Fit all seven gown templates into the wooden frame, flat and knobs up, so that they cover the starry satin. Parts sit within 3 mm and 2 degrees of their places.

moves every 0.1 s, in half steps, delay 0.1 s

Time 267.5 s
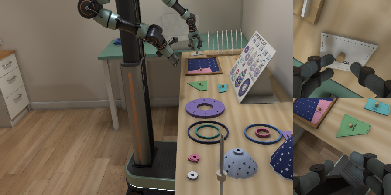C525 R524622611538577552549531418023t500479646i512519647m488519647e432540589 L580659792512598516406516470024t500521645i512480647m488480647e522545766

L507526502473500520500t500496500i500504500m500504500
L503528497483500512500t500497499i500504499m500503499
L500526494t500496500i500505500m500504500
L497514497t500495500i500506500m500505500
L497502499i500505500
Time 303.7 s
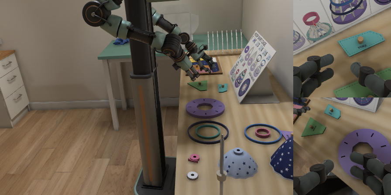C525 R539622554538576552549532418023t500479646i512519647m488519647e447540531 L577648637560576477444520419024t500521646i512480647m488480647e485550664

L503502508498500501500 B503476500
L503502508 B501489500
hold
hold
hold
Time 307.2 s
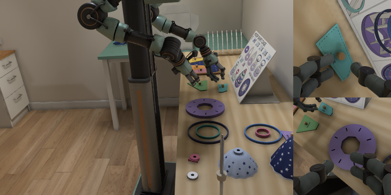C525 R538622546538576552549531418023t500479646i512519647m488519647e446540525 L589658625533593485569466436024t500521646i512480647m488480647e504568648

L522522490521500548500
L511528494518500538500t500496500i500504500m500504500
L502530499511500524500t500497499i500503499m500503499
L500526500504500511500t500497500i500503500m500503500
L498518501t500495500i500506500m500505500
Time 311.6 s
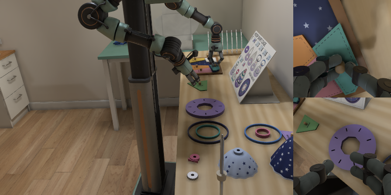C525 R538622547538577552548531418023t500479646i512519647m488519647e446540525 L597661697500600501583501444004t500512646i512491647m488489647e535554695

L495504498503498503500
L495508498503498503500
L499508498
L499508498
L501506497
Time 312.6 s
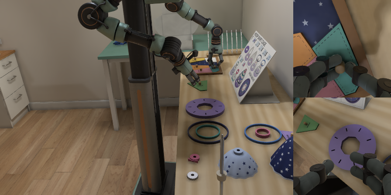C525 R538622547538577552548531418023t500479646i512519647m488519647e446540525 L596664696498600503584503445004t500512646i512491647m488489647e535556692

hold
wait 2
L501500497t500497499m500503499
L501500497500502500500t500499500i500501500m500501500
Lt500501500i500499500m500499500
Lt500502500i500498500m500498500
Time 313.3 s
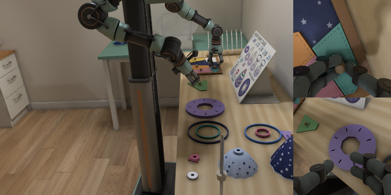C525 R538622547538577552549531418023t500479646i512519647m488519647e446540525 L597665696498600503583503445005t500512646i512491647m488488647e535557691

Lt500504500i500496500m500497500
Lt500505500i500495500m500495500
Lt500503500
Li500496500
Li500498500m500500499
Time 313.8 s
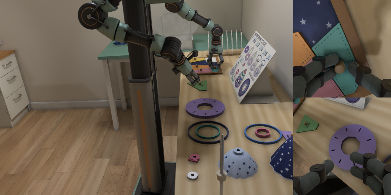C525 R538622547538577552548531418023t500479646i512519647m488519647e446540525 L597665696498600503583503445016t500517646i512485647m488483647e535557691

hold
hold
L499476498t500504500i500496500m500496500
L495456493499502498500
L477452466498510488500
L456464431494518477500
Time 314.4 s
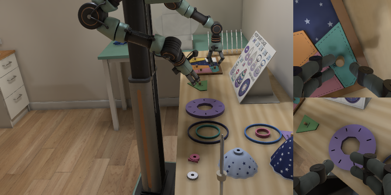C525 R539622547538577552548531418023t500479646i512519647m488519647e446540525 L595658693502600502582500442022t500520646i512481647m488480647e532551697

L440470405490522467500
L435472396489522464500
L429480392485516463500
L427492392481510466500
L428504401477496472500
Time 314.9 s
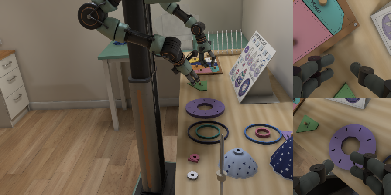C525 R538622547538576552549531418023t500479646i512519647m488519647e446540525 L578653667531594489567470432023t500521646i512481647m488480647e508542695

L423512405471486479500
L422512413470480487500
L427508422472478493500
L441502438478480499500
L458500456484484502500
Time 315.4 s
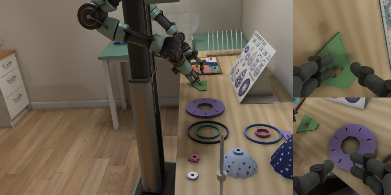C525 R538622546538576552549531418023t500479646i512519647m488519647e446540525 L560655646544586474572449453023t500521646i512481647m488480647e487542676

L479498476
hold
hold
hold
hold
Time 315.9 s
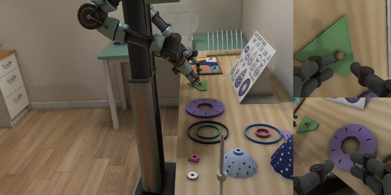C525 R538622547538576552548531418023t500479646i512519647m488519647e446540525 L557655643545585473574447458023t500521646i512481647m488480647e485542673

L508502493506500511500
L515508488512500521500
L524512485520500531500
L527516486523500541500
L528516488526500542500
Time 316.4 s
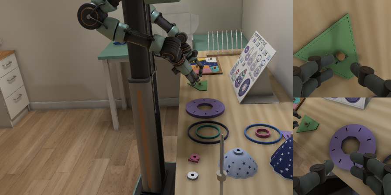C525 R538622546538576552549531418023t500479646i512519647m488519647e446540525 L560657641526595483582469452023t500521646i512480647m488480647e488549668

L524518489525500540500
L514524491520500533500
L508530493516500526500t500496500i500504500m500504500
L501530497508500516500t500496499i500503499m500502499
L500524500t500497500i500503500m500503500
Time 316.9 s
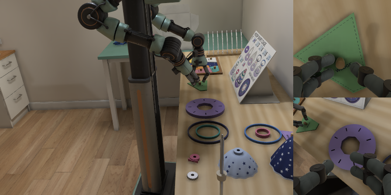C525 R538622546538576552548531418023t500479646i512519647m488519647e446540525 L563664639501600500587499450019t500518646i512483647m488482647e498562656

L500514500501500502500t500495500i500506500m500505500
L500506500t500495500i500505500
Lt500495500i500506500m500505500
Lt500495500i500506500m500505500
Lt500495500i500506500m500505500
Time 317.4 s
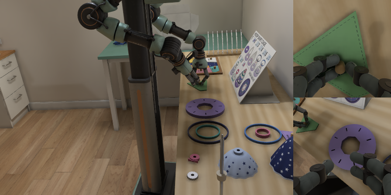C525 R538622546538576552548531418023t500479646i512519647m488519647e446540525 L562666639500600500587500450007t500512646i512489647m488487647e499563655

L502498499t500500499i500503500m500501500
Lt500496498i500502498m500503498
hold
Lt500495499i500502499m500504499
hold
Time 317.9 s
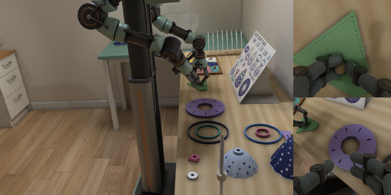C525 R538622546538576552549531418023t500479646i512519647m488519647e446540525 L563666639500600500587500450005t500511646i512491646m488488647e499563655

Lm500504499
Li500503499
L500498500
L502484499
L503464503500506500500
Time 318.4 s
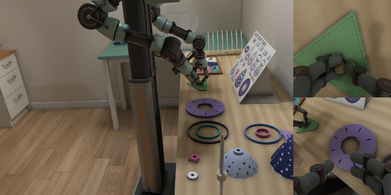C525 R538622546538576552549531418023t500479646i512519647m488519647e446540525 L563665639500600500587500450004t500511646i512491647m488488647e499563655

L514446516500526500500
L526436531503548501500
L542432544501566502500
L548436555501574502500
L555450563498578501500
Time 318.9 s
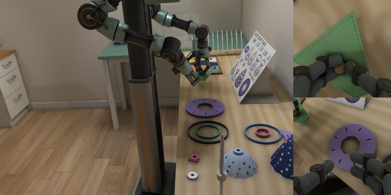C525 R538622546538576552549531418023t500479646i512519647m488519647e446540525 L570649648500600501557501418004t500511646i512491647m488488647e502559671

L559466568498578501500
L563478569498576501500
L557486564499570503500
L547490553499558503500
L536492542500544500500
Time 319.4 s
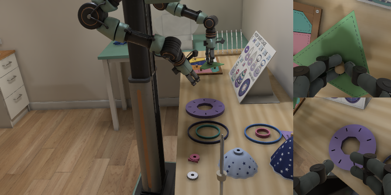C525 R538622547538577552549531418023t500479646i512519647m488519647e446540525 L585644664498600500497500400004t500511646i512491647m488488647e521551694

L521496522499524498500
L507498508
L499498498500502500500
hold
hold
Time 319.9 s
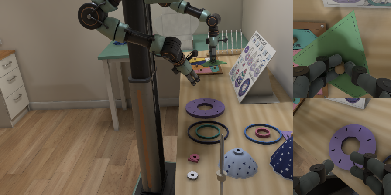C525 R538622547538576552549531418023t500479646i512519647m488519647e446540525 L587643668499600499485499401004t500511646i512491647m488488647e523549697

hold
B502503508
B505508524
B509515542
B512520556
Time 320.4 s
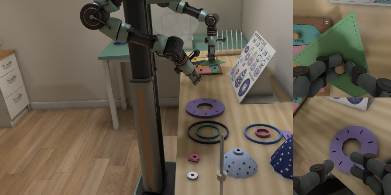C525 R543622550535576555554531422023t500479646i512519647m488519647e453540524 L584643674499600500492500400004t500511646i512491647m488488647e519549700

B513523563
Lt500496498i500501500m500505498 B513525567
B512523562
B511519552
B508512537
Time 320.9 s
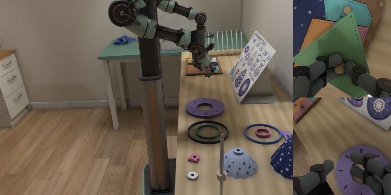C525 R559622570522577560569531435023t500479646i512519647m488519647e476540523 L571644700499600499514499401004t500511646i512491647m488488647e502549709

B504506519
hold
hold
hold
hold
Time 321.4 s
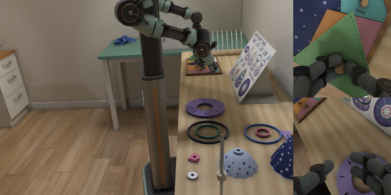C525 R560622571520576561572531438023t500479646i512519647m488519647e479540523 L568643702499600499517499401004t500511646i512491647m488488647e499549710

L501500504
hold
hold
hold
L503500514500514500500
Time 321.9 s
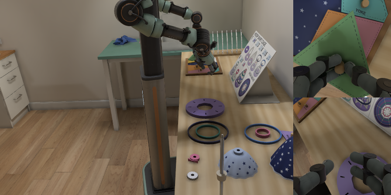C525 R560622572520577561572531438023t500479646i512519647m488519647e479540523 L568644702499600499517499401004t500511646i512491647m488488647e499549710

L508506533500528500500
L516512556500544500500
L521518569500556500500
L520530578500566500500
L520542578501568497500
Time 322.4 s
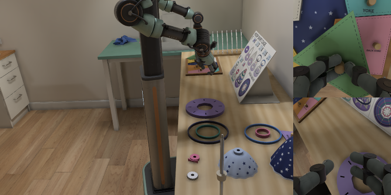C525 R560622572520577561572531438023t500479646i512519647m488519647e479540523 L572648717499600499477499403004t500511646i512491647m488488647e505548714

L516552569504566494500
L513552555504556494500
L507546538505542496500
L506536523503526497500
L503518509503512497500
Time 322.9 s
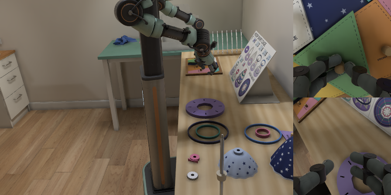C525 R560622572520577561572531438023t500479646i512519647m488519647e479540523 L575661730503600501438503422004t500511646i512491647m488488647e512556710

L501504502502504499500
hold
hold
L501502497501500497500
L499506496
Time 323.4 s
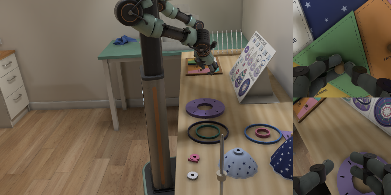C525 R560622572520577561572531438023t500479646i512519647m488519647e479540523 L576662731504600502436504423004t500511646i512491647m488488647e512557709

L499508496
L499508498
L502508499
L502506499
L500504500
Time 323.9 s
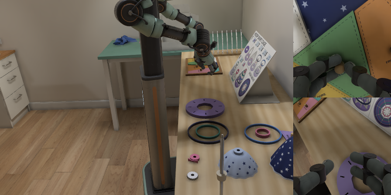C525 R560622572520577561572531438023t500479646i512519647m488519647e479540523 L576664730504600502436504423004t500511646i512491647m488488647e513558708

L497502499
hold
hold
L499500498
hold
hold
